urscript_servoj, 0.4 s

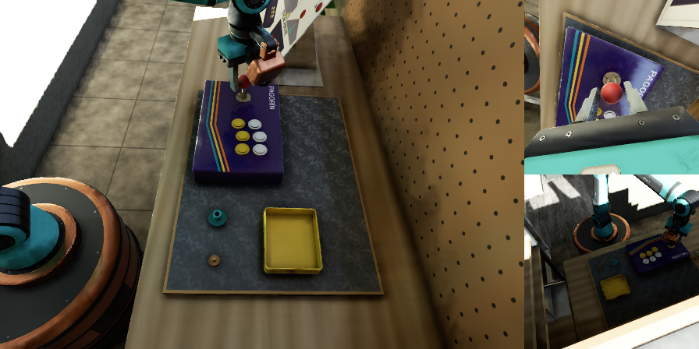R joints -2 9 94 0 77 78, 742 27 115, 0 0 -100, 97 24 0, 44. Camera 539 -540 600, 25 50 -83, 93 -35 8
servoj([-0.0404, 0.1494, 1.6485, -0.0003, 1.3386, 1.3695])
rq_move(153)

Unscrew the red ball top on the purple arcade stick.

servoj([-0.0419, 0.1520, 1.6477, -0.0044, 1.3393, 2.4964])
